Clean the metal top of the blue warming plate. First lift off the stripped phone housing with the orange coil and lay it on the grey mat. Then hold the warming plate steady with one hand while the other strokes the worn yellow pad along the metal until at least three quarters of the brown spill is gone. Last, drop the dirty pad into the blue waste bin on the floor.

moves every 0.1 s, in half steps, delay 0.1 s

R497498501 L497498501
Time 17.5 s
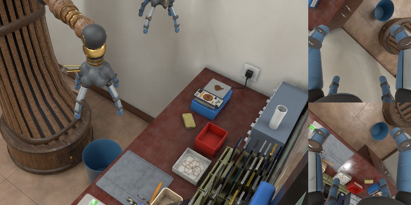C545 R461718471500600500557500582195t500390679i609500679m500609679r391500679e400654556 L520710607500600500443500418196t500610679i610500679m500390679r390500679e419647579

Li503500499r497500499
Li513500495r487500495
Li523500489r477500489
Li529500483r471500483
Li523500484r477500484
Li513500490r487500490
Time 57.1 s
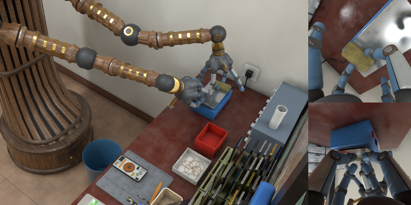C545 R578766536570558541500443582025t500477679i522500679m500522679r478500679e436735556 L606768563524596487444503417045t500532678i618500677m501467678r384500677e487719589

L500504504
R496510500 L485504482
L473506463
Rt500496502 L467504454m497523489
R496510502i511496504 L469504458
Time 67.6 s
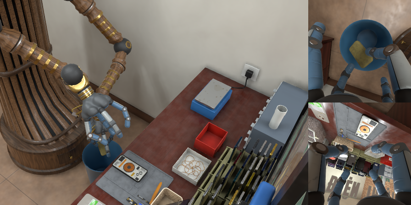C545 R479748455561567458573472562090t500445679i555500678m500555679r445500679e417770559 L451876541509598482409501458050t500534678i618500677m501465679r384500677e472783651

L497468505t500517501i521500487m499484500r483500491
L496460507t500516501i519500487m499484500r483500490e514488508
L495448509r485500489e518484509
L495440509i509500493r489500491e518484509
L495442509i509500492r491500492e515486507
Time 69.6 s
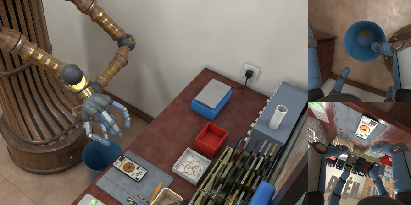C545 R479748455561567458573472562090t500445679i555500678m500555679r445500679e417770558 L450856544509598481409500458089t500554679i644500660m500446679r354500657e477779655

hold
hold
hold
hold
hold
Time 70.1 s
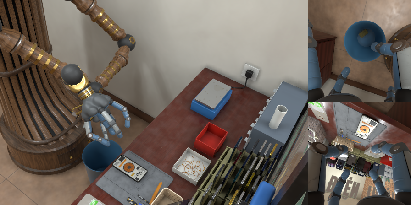C545 R479748455561567458573472562090t500445679i555500678m500555679r445500679e417770558 L450856544509598481409500458089t500554679i644500660m500446679r354500657e477779655

hold
hold
hold
hold
hold
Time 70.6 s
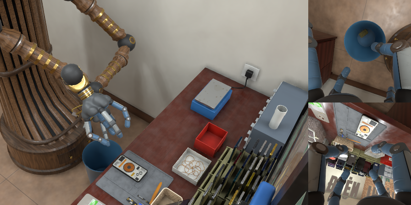C545 R479748455561567458573472562090t500445679i555500678m500555679r445500679e417770558 L450856544509598481409500458089t500554679i644500660m500446679r354500657e477779655

done
